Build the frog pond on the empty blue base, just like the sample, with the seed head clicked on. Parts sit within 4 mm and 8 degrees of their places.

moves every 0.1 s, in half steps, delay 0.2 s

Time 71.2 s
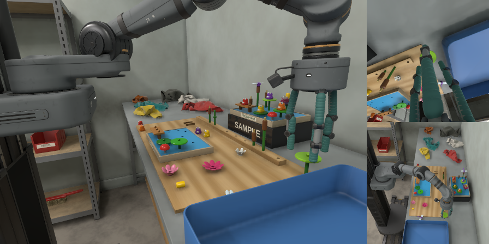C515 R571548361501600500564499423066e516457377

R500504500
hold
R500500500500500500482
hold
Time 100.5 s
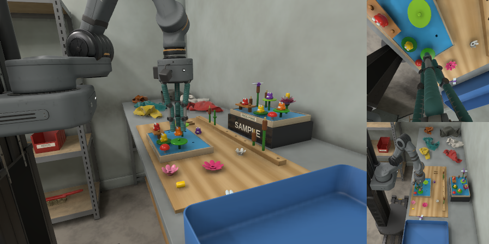C515 R495543402500600501588500547020e464419409

R500500500500500500500
hold
hold
hold
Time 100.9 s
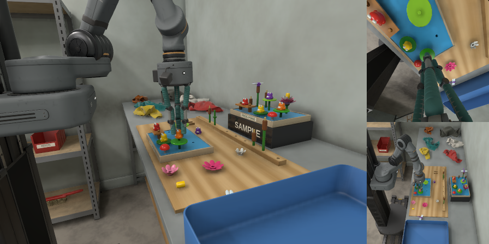C515 R495545402501600500588499548020e465420409

R500502500502494500500
R500504500504490500500
R500506500
R500506500500498500500
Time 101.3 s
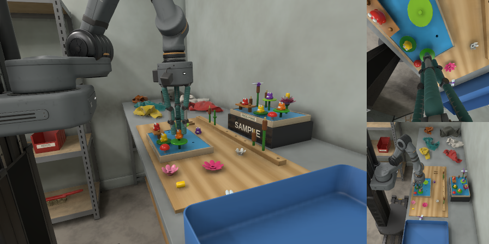C515 R495545402501600501586499551020e465420409

R500508500
R500508500
R500508500e498506502
R500508500
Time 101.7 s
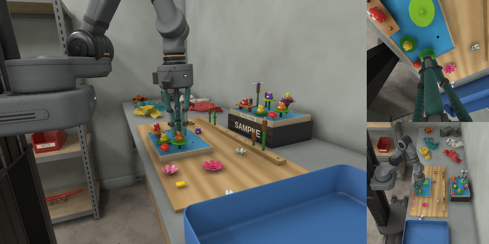C515 R495547402501600501585499552020e467421408

hold
hold
R502500500
hold
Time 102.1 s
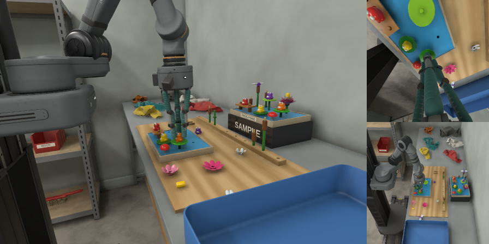C515 R495547402501600501585498552020e467422408

hold
hold
R502502500500500500510
R502502500500500500509
R500500500
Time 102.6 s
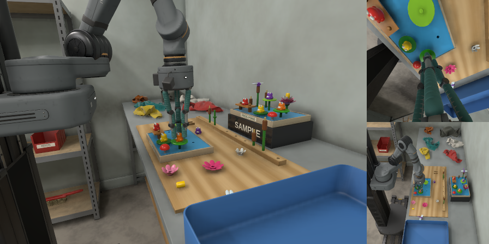C515 R496547402501600501585499552020e467422408

hold
hold
hold
R500486502
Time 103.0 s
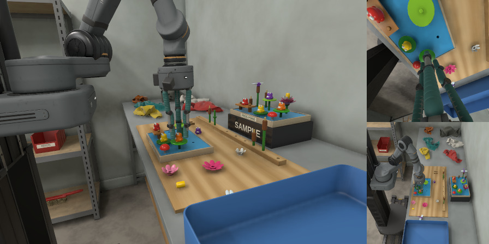C515 R496547402501600501585499552029e467422408

R502470508498502502506
R511464532498514502500
R522470561498528502500
R532480587498540500500
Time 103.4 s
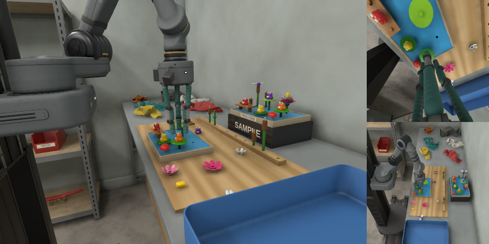C515 R496543403500600500586500550031e465421409

R538486602500546500500
R540496606500550500500
R540508604502550500500
R538526602502546498500
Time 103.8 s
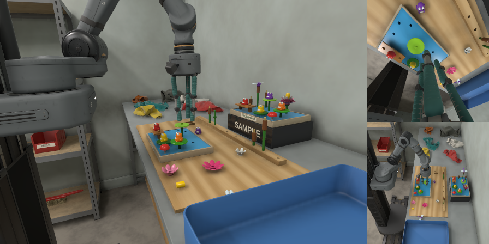C515 R503539423500600499598500522035e463421419

R536542596502544498500
R531550583502538498500
R527550565502532498500
R516544539502518498500
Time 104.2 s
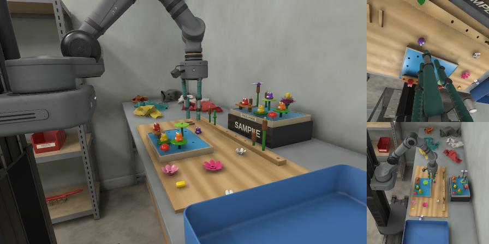C515 R511545444499600499599501487035e470429431

R507536518502506498500
R504520506
R502506500502500498500
hold
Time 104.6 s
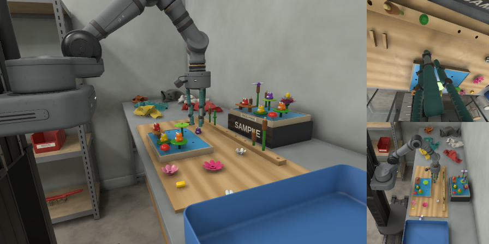C515 R514554452499600499597501476035e476437438

hold
R500510500
R498522500
R498526500500498500500
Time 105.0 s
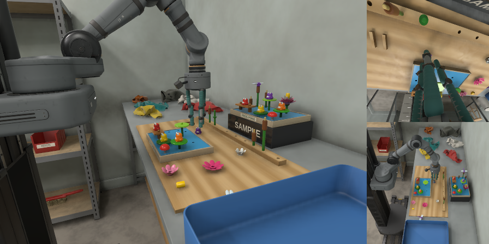C515 R514554452500600500597500476035e476437438

R500520500
R500512498
hold
R500500500
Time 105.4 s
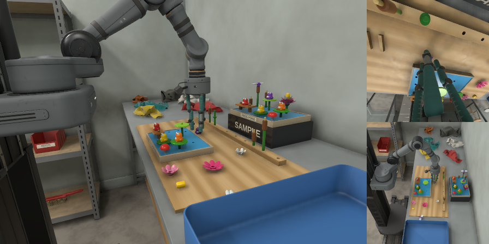C515 R514559452500600500597500477035e478440439

R500500500500500500481
R500500500
hold
hold
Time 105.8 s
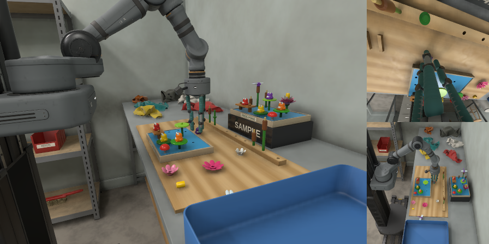C515 R514559452500600500597500477031e478440439

hold
hold
R500500500500500500491
hold
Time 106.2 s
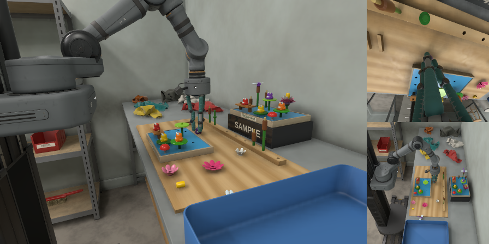C515 R514559452500600500597500477022e478440439

hold
hold
hold
hold
